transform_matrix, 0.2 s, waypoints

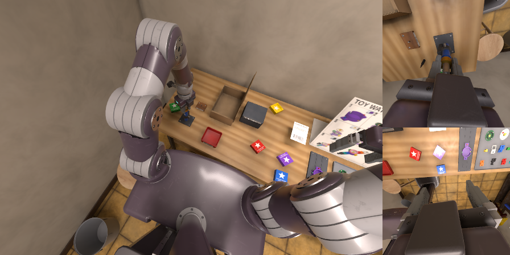R 307 -409 1152, 0 0 -100, 0 -100 0, 94. L 403 204 933, 0 0 -100, -89 46 0, 26. Base. Head 20 64. Camera 0 21 1628, 40 15 -90, 35 -94 0
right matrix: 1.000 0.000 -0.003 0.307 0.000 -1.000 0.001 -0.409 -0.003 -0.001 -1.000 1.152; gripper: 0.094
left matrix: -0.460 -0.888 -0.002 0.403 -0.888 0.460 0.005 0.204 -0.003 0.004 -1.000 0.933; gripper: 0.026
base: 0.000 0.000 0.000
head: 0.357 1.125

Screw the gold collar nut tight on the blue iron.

right matrix: 1.000 0.000 -0.002 0.307 0.000 -1.000 0.001 -0.409 -0.002 -0.001 -1.000 1.152
left matrix: -0.475 -0.880 -0.002 0.403 -0.880 0.475 0.005 0.203 -0.003 0.004 -1.000 0.933; gripper: 0.000
head: 0.354 1.124
